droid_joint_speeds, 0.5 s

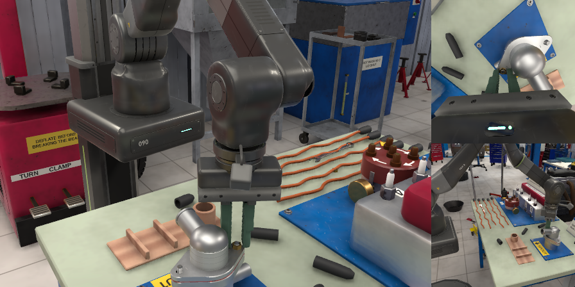R joints 13 56 69 0 55 25, 626 -201 89, 0 0 -100, -61 -79 0, 16. Torso joints 502. Camera 1006 -579 465, -69 61 -39, 66 75 1

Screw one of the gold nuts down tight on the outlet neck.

[0.00, 0.00, 0.00, 0.01, 0.00, 0.22, 1.00, 0.000]
